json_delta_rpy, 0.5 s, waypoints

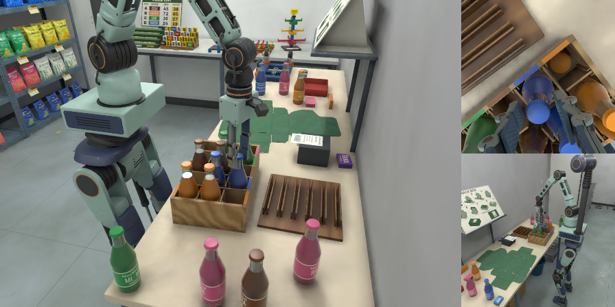R 441 -107 183, 0 0 -100, -34 -94 0, 44. Base. Camera 617 -853 655, -22 83 -52, 97 26 0

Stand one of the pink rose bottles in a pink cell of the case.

{"arm": {"position": {"x": -0.7, "y": -1.7, "z": 22.9}, "rotation": {"roll": -0.4, "pitch": -0.1, "yaw": -0.1}, "grip": 0.33}, "base": {"forward": -0.7, "left": 0.0, "turn_left": 0.0}}
